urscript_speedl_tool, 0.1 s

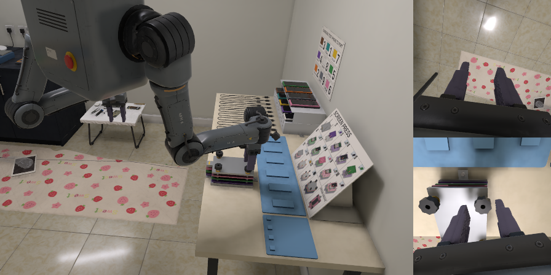R 193 710 994, 0 100 0, 11 0 -99, 45. L -370 640 1204, 2 100 0, -100 2 -2, 44. Base. Camera 828, 2 52 86, 100 -3 0

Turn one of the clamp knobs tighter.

speedl(in_tool([-0.005, 0.002, 0.072, 0.00, 0.00, 0.00]), a=5) # right
rq_move(134) # right
speedl(in_tool([0.000, 0.000, 0.000, 0.00, 0.00, 0.00]), a=5) # left
rq_move(136) # left
set_base([0.000, 0.000, 0.00])
